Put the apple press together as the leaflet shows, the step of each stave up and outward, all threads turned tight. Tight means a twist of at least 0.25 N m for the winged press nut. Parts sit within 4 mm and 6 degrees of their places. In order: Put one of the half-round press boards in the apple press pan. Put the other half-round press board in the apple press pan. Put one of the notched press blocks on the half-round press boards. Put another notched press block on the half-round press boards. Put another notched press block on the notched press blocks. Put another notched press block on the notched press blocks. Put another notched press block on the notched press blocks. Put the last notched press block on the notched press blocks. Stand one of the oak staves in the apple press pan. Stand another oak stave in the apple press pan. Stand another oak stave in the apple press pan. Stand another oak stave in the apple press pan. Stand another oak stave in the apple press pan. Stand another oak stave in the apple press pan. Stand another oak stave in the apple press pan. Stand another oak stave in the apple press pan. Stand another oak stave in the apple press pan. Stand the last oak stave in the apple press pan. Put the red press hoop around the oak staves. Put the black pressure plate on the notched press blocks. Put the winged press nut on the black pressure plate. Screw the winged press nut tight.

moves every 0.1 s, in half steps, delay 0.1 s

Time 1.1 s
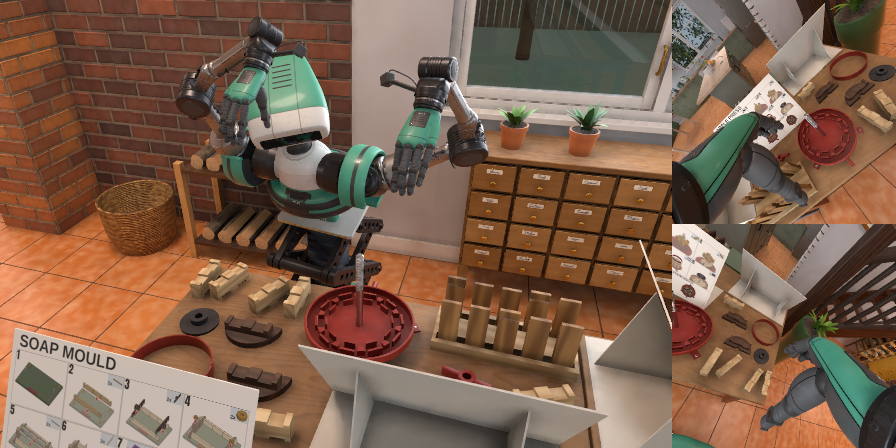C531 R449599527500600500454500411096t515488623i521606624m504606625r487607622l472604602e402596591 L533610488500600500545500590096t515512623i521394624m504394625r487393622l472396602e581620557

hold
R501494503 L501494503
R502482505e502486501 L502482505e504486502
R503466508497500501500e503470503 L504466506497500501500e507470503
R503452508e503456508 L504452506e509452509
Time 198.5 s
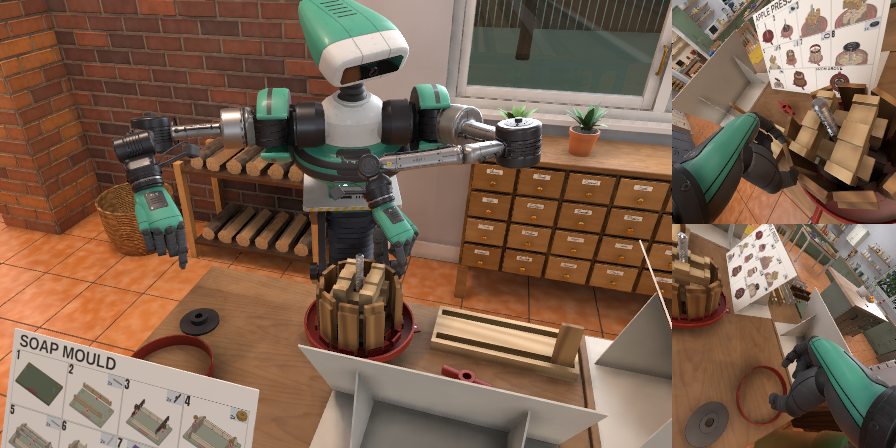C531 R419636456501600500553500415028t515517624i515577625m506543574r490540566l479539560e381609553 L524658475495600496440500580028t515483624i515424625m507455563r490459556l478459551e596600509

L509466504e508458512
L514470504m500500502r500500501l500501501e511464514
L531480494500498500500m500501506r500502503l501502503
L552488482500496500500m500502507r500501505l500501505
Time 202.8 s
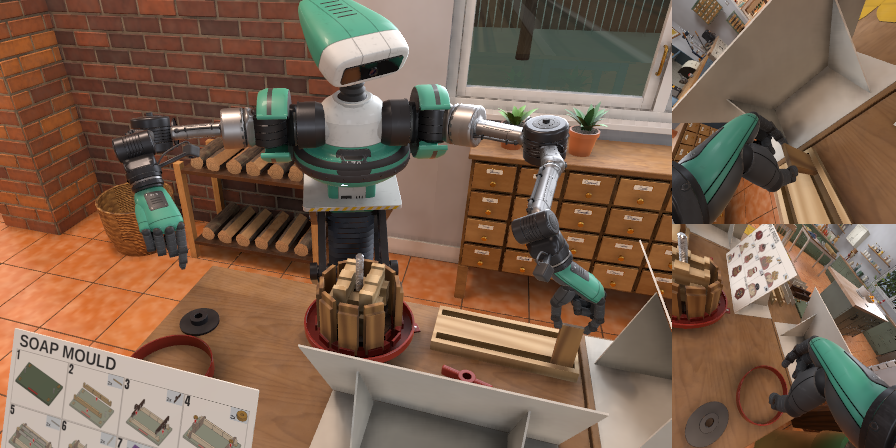C531 R419636456501600500553500415028t515517624i515577625m506543574r490540566l479539560e381609553 L610667436501600500406500534021t515478624i516429625m507456570r490460562l479460555e617606524

L500480500m500500497r500500497l500500498
L499464502
L497446501499502502500m500500497r500499497l500499498
L494434504499508502500
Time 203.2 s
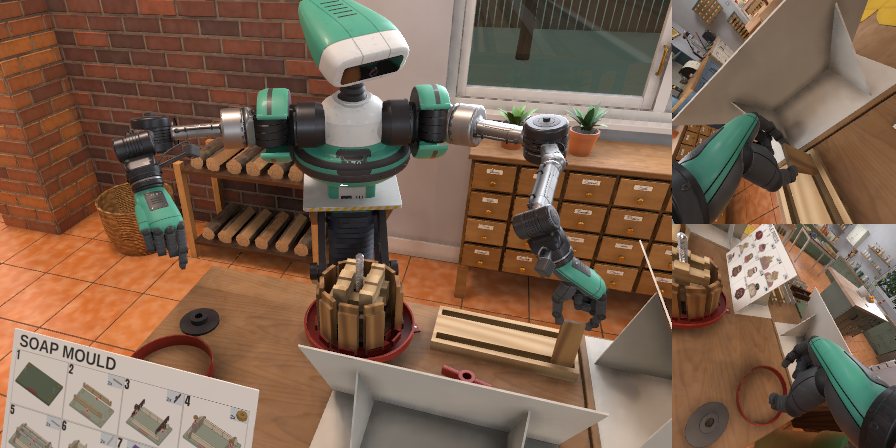C531 R419636456501600500553500415028t515517624i515577625m506543574r490540566l479539560e381609553 L610662436500600500406500534021t515478624i516429625m507456566r490460559l479460553e617604525

L480418506497522501500m500500497l500499498
L463412509495540502500m500499498r499499499e521468531
L441416513494556504500
L422428513493568506500
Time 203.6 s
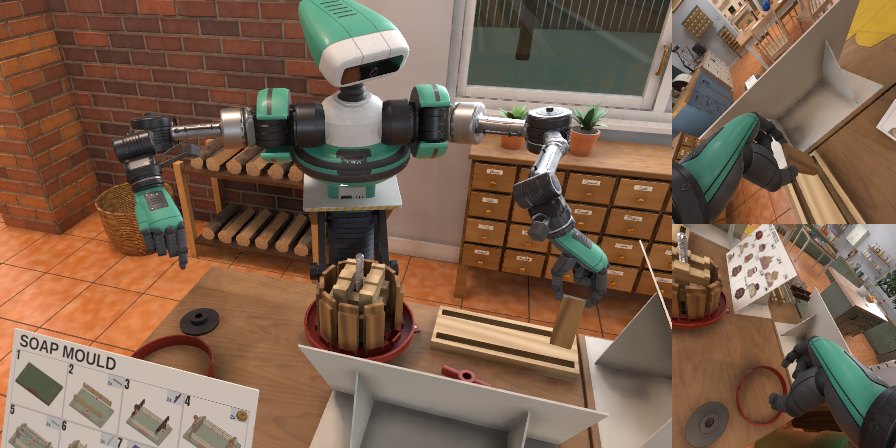C531 R419636456501600500553500415028t515517624i515577625m506543574r490540566l479539560e381609553 L604645437499600497414500552021t515478624i516429625m507455563r490459557l478459551e621599531

L404452513493574506500r500498499
L393474513494574508500
L389498511496574509500
L388514510497576512500e505508504
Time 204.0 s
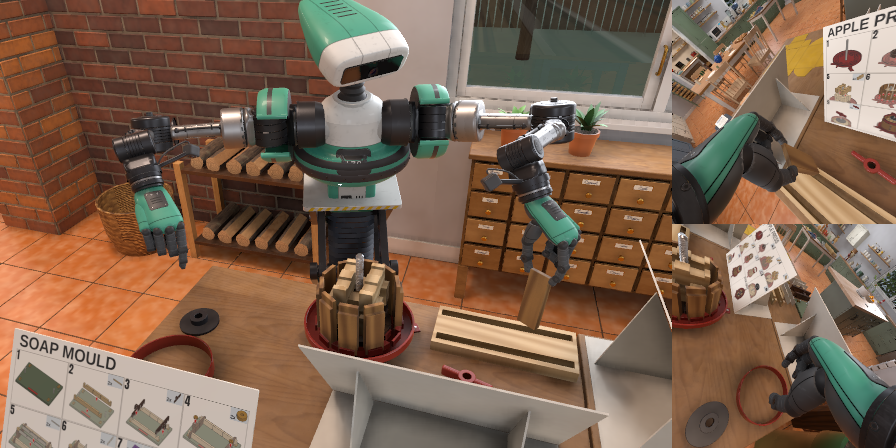C531 R419636456501600500553500415028t515517624i515577625m506543574r490540566l479539560e381609553 L581637440492600496457500590021t515478624i516429625m507455563r490457556l478459551e624599535

L388526509497576512500e501510498
L388530509497576512500e493514486
L388536509500576511500e487516476
L388536509501574512500
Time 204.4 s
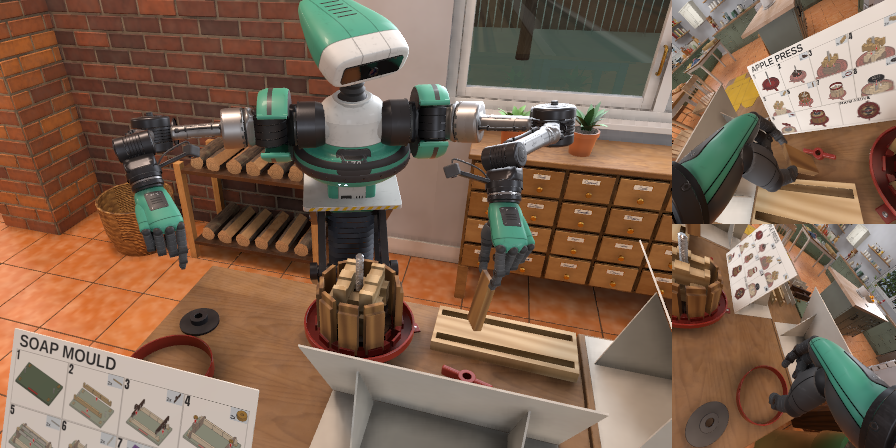C531 R419636456500600500553500415028t515517624i515577625m506543574r490540566l479539560e381609553 L561642442485599500503500600021t515478624i516429625m507455563r490457556l478459551e623601532

L391538512503572512500
L398538513504566511500
L413530513503548508500
L431524512502530505500
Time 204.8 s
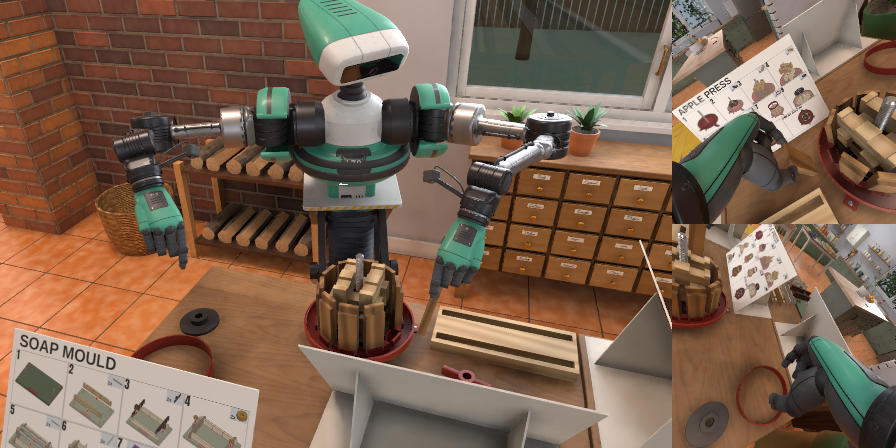C531 R419636456500600500553500415028t515517624i515577625m506543574r490540566l479539560e381609553 L537650446481598512552499585021t515478624i516429625m507455563r490457556l478459551e616606524

L453516512500516504500
L470510508501508503500e490500489
L479508508
L485506504
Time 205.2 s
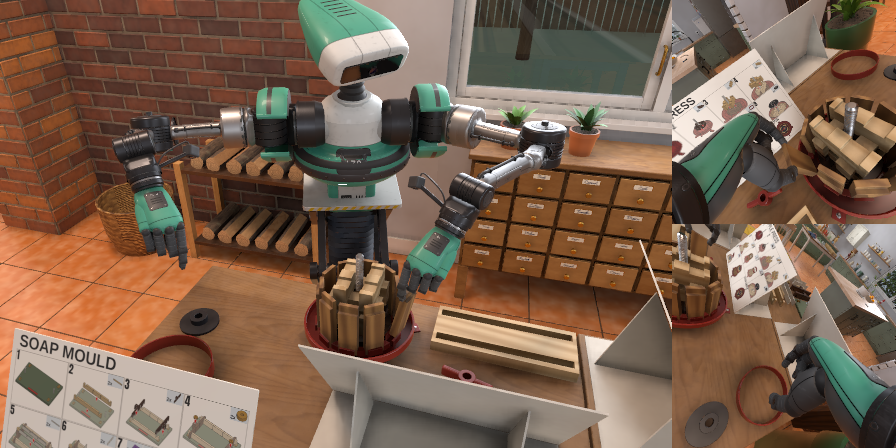C531 R419636456500600500553500415028t515517624i515577625m506543574r490540566l479539560e381609553 L530652448481597514559500581021t515478624i516429625m507455563r490457556l478459551e613607521

hold
L497500501
hold
hold
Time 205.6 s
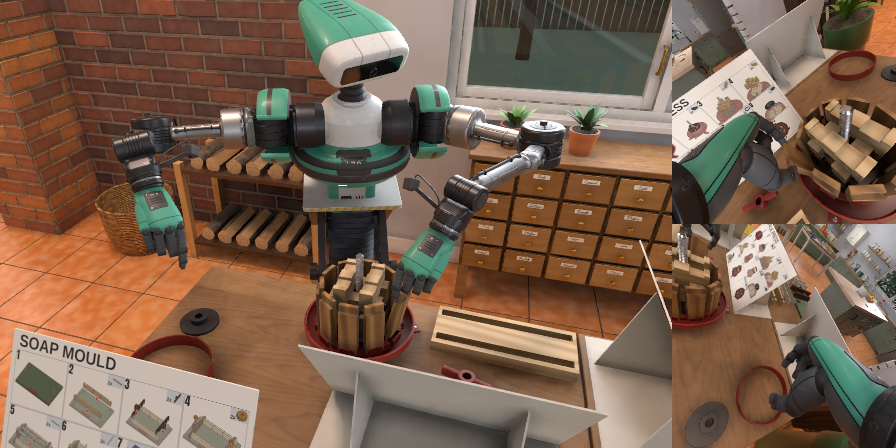C531 R419636456501600500553500415028t515517624i515577625m506543574r490540566l479539560e381609553 L528653448481597514559500581021t515478624i516429625m507455563r490457556l478459551e613607520

L498508504499500502500
L498514505497500501500
L504514502
L508506497496500498500
